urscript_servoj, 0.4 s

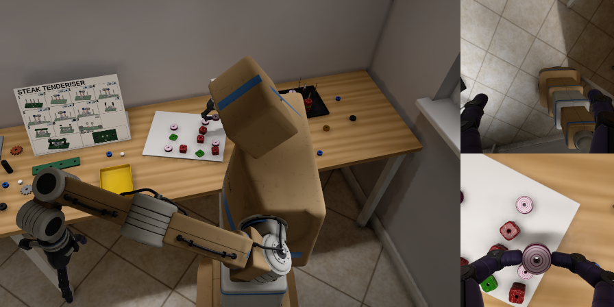R joints -14 8 48 124 32 -111 89, 147 -569 106, 8 -21 -97, -95 -30 -1, 30, tips 0 -24 130, 0 23 130. L joints 130 1 -146 48 -85 64 -152, 482 256 421, 0 0 -100, 0 -100 0, 126, tips 0 75 146, 0 -74 147. Torso joints 592. Base. Camera 124 649 1336, -2 -64 -77, -100 2 1
servoj([-0.2490, 0.1376, 0.8436, 2.1703, 0.5587, -1.9324, 1.5471]) # right
rq_move(194) # right
set_thumb([0.000, -0.024, 0.130]) # right
set_index([0.000, 0.023, 0.130]) # right
servoj([2.2641, 0.0166, -2.5548, 0.8298, -1.4752, 1.1167, -2.6473]) # left
rq_move(0) # left
set_thumb([0.000, 0.075, 0.146]) # left
set_index([0.000, -0.074, 0.147]) # left
set_torso([0.592])
set_base([0.000, 0.000, 0.0000])

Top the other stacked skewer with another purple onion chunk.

servoj([-0.2768, 0.0901, 1.1778, 2.1426, 0.6625, -1.9622, 1.2729]) # right
rq_move(224) # right
set_thumb([0.000, -0.019, 0.127]) # right
set_index([0.000, 0.014, 0.127]) # right
servoj([2.2633, 0.0158, -2.5559, 0.8288, -1.4742, 1.1173, -2.6471]) # left
